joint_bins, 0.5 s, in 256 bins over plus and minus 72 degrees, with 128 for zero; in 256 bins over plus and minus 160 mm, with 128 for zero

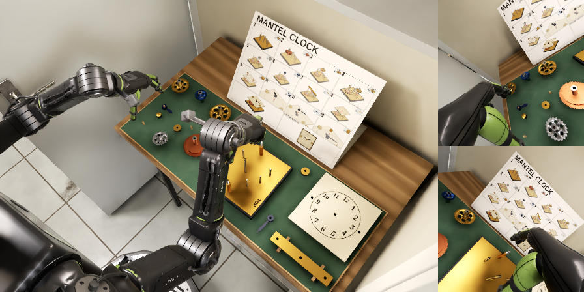R joints 40 7 -8 106 8 -107 10, 546 -189 163, 1 -1 -100, 100 0 1, 96, tips 15 -12 123, 23 106 124, 6 106 125, -10 40 66, -21 39 60. L joints 53 26 -45 111 30 -102 50, 514 127 154, 0 0 -100, -100 0 0, 96, tips 15 12 123, 23 -106 124, 6 -106 125, -10 -40 66, -21 -39 60. Torso joints 464. Base. Camera 146 -469 1007, 37 34 -87, 57 -82 -8

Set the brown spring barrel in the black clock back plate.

128 127 126 130 126 125 129 255 128 128 128 128 128 128 128 128 128 128 128 128 128 128 128 127 131 130 131 129 128 128 255 128 128 128 128 128 128 128 128 128 128 128 128 128 128 128 128 160 49 115
